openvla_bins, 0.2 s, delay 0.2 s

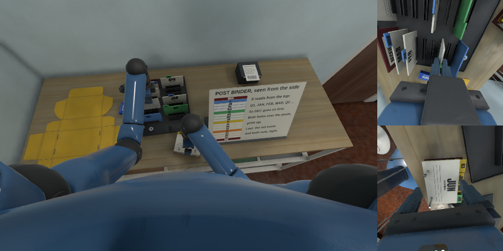R -5 84 817, -6 40 91, 3 -91 41, 94. L -196 -126 853, 0 41 91, 15 90 -40, 7. Base. Head 0 66. Camera 855, 0 -41 -91

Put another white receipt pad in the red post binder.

124 126 116 141 89 97 255 132 131 104 152 108 107 1 128 128 128 128 128
